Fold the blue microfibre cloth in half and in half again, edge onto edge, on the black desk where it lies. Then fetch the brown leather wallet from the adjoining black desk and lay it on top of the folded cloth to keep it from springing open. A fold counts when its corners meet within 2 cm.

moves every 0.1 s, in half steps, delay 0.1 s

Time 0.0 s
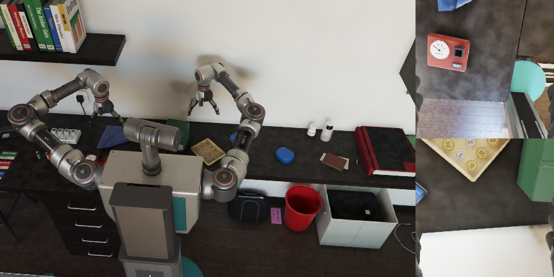C545 R501816614500600500400500508126t500425645i523574647m500574647r477574647e555770552 L386803576500600500600500492126t500576645i523426647m500426647r477426647e317757531

hold
B500503500
B500512500
B500525500
B499537500
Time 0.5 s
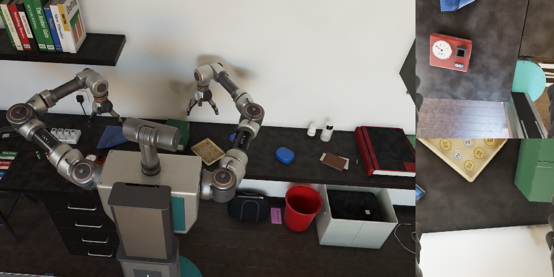C545 R499816614499600500400499508126t500425645i523574647m500574647r477574647e553770552 L384803576500600500600500492126t500576645i523426647m500426647r477426647e315757531

B499546501
B500554501
B500560500
B499563500
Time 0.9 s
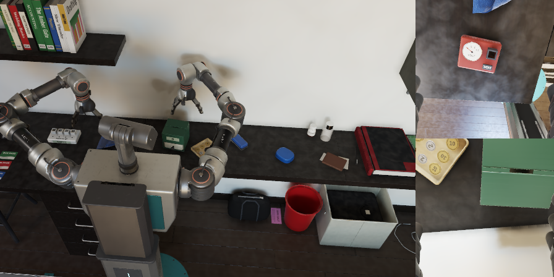C545 R476815616500600500400500508126t500425645i523574647m500574647r477574647e533770554 L361803577500600500600500492126t500576645i523426647m500426647r477426647e296757532

B499563501
B500562501
B499558500
B499552500
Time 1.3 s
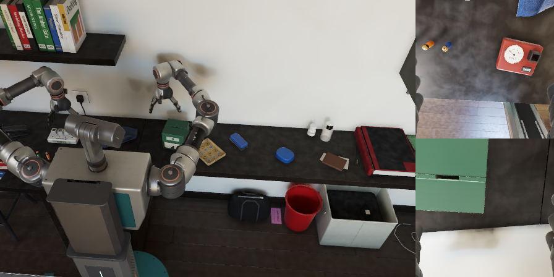C545 R445816618500600500400500508126t500425645i523574647m500574647r477574647e499770556 L330803579500600500600500492126t500576645i523426647m500426647r477426647e261757534

B500544501
B500534501
B500523500
B500511500
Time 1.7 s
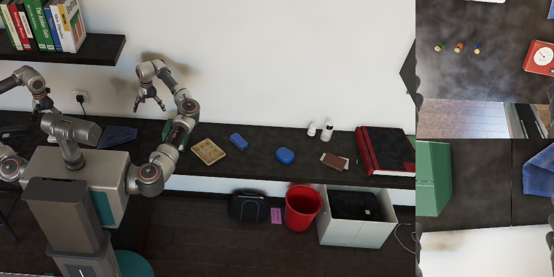C545 R429815619500600500400500508126t500425645i523574647m500574647r477574647e485770557 L314803580501600500600499492126t500576645i523426647m500426647r477426647e248757535

hold
hold
hold
hold
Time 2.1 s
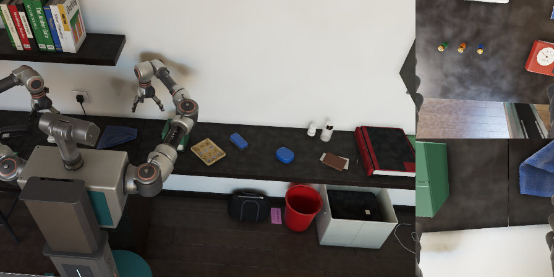C545 R429816619500600500400500508126t500425645i523574647m500574647r477574647e482770558 L314803580500600500600500492126t500576645i523426647m500426647r477426647e245757535

hold
hold
hold
R498502499500494500500t500501500i500499500m500499500r500499500 L504502500500498500500t500499500i500501500m500501500r500501500
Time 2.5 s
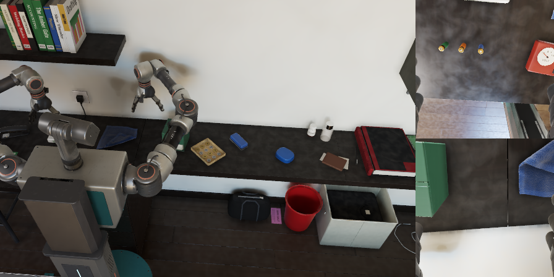C545 R428816620500600500400500508126t500425645i523574647m500574647r477574647e482770558 L313803580500600500600500492126t500576645i523426647m500426647r477426647e245757535

R493506501500486500500t500506500i500494500m500494500r500494500 L506504501500494500500t500493500i500507500m500507500r500507500
R486510502500474500500t500512500i500488500m500488500r500488500 L511510501500488500500t500488500i500512500m500512500r500512500
R481514502500462500500t500511500i500489500m500489500r500489500 L517514502500482500500t500489500i500511500m500511500r500511500
R479518503500454500500t500509499i500489499m500489499r500489499 L524518501500476500500t500490500i500511500m500511500r500511500
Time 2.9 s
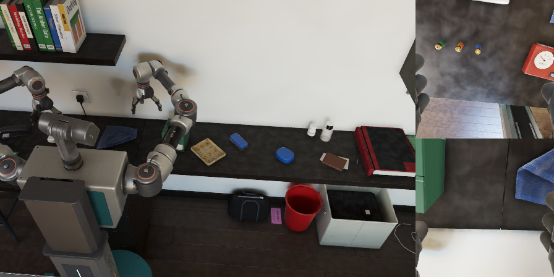C545 R426817620500600500400500493115t500432646i523565647m500565647r477565647e481770558 L315805581500600500600500499114t500568645i523435647m500435647r477435647e246757536

R476520504500448500500t500507499i500489499m500489499r500489499 L530522502500470500500t500493500i500511500m500511500r500511500
R473522504500446500500t500506500i500489500m500489500r500489500 L535526502500464500500t500494500i500511500m500511500r500511500
R474522503500446500500t500506500i500488500m500488500r500488500 L541532503500460500500t500494500i500511500m500511500r500511500
R474520503500446500500t500507500i500487500m500487500r500487500 L546536503500454500500t500493500i500511500m500511500r500511500
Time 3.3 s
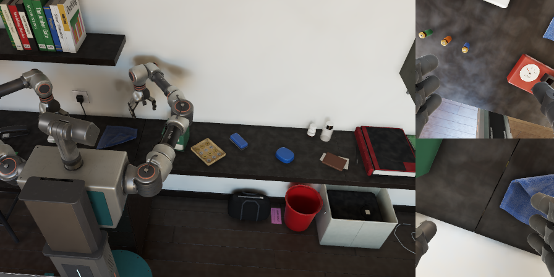C545 R421822620500600500411500455094t500441645i523552647m500552647r477552647e477772560 L322810581500600500597500524094t500559646i523448647m500448647r477448647e249757540

R474520503500446500500t500508500i500488500m500488500r500488500 L548536502500450500500t500492500i500511500m500511500r500511500e531494531
R474520503502446501500t500509500i500488500m500488500r500488500 L550536503501450498500t500491499i500511500m500511500r500511500e534494530
R471520504502446501500t500510500i500488500m500488500r500488500 L550536503501452498500t500491499i500512500m500512500r500512500
R469522504500446500500t500510500i500488500m500488500r500488500 L547538505500450500500t500490500i500512500m500512500r500512500
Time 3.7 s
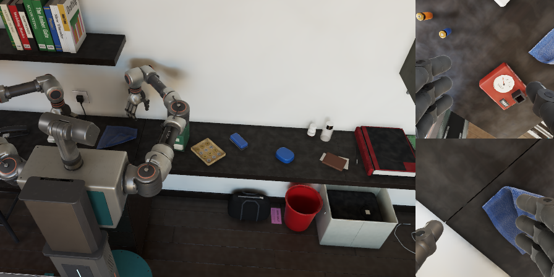C545 R415826621500600500437500422072t500448645i523538647m500538647r477538647e473775561 L333818581500600500582500558073t500551645i523460647m500460647r477460647e256756547

R464524504500446500500t500511500i500488500m500488500r500488500 L545538509500450500500t500490500i500512500m500512500r500512500
R460526504500446500500t500510500i500494500m500494500r500494500 L546540516501450498500t500490500i500512500m500512500r500512500
R460526504500446500500t500511500i500495500m500495500r500495500 L546544521501450498500t500489500i500506500m500506500r500506500
R462524505500446500500t500512499i500496500m500496500r500496500 L543544526500454500500t500488500i500505500m500505500r500505500
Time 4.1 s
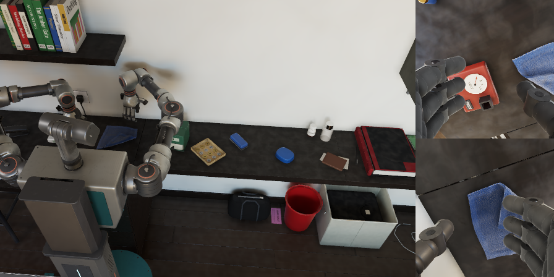C545 R406832622500600500479500402048t500461645i523526647m500526647r477526647e464778563 L345828585500600500550500587047t500540645i523475647m500475647r477475647e267759557

R461524507500446500500t500512499 L538542528500456500500t500488500e546506530
R459526506502446501500t500506500i500499500m500499500r500499500 L531536527500462500500i500501500m500501500r500501500e538506523
R460524504502446501500t500508498i500495499m500495499r500495499 L527530522503468499500t500493498i500505499m500505499r500505499
R464520504500450500500t500502500i500499500m500499500r500499500 L522524518503474499500t500497500i500501500m500501500r500501500
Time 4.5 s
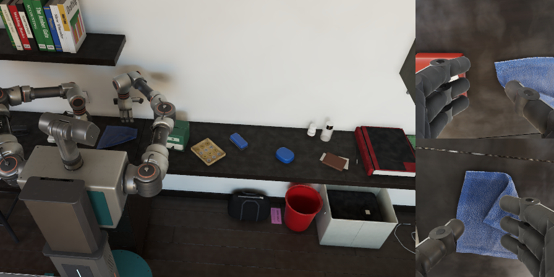C545 R398837623500600500515500401036t500470645i523523647m500523647r477523647e457780564 L351836590499600499525501597035t500530645i523477647m500477647r477477647e275760562

R469518504500458500500t500505500 L517518515500480500500t500497499i500502499m500502499r500502499
R479514503502470501500t500508498i500497499m500497499r500497499 L511514510500486500500t500489497i500504498m500504498r500504498
R487508503502482501500t500501500i500501500m500501500r500501500 L506508505501492498500t500497500i500498500m500498500r500498500
R494504499500492500500t500503500i500499500m500499500r500499500 L504502502
